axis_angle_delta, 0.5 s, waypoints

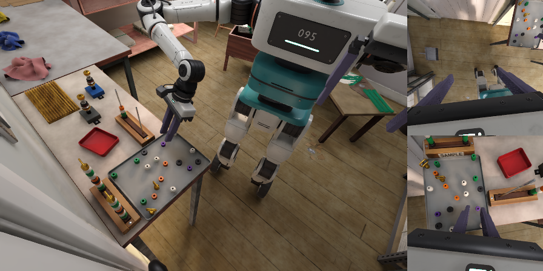R 457 -289 82, 33 -19 -93, -49 -87 0, 31. L 380 159 394, 0 0 -100, 0 -100 0, 128. Base. Camera 802 10 667, -56 -25 -79, -49 87 8

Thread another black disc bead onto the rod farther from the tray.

right position: 2.4 8.7 -1.6; rotation: 0.95 -0.24 0.19 0.3
left position: 0.0 0.0 0.0; rotation: -0.86 0.50 -0.02 0.1
